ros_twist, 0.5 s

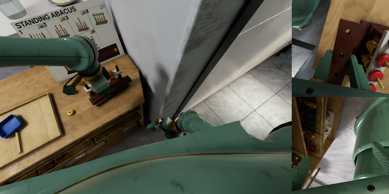R 238 -107 676, 9 56 -82, -63 -61 -48, 110. L 414 87 887, -1 0 -100, 91 42 -1, 29. Camera 139 -16 1323, 44 -11 -89, -25 -97 0

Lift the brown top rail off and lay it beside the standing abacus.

right_twist: {linear: {x: 0.000, y: 0.000, z: 0.000}, angular: {x: 0.00, y: 0.00, z: 0.00}}
right_gripper: {position: 0.110}
left_twist: {linear: {x: -0.010, y: -0.002, z: -0.193}, angular: {x: 0.00, y: 0.00, z: 0.00}}
left_gripper: {position: 0.000}
